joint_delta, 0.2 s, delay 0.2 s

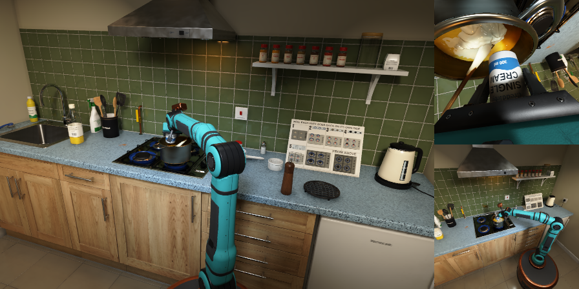R joints -64 -7 101 -11 36 24, 392 614 184, 44 63 -64, -75 65 12, 66. Base. Camera -687 -526 720, 75 56 -36, 60 -80 3

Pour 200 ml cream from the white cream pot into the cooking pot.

R542436511469566491496 B500500500
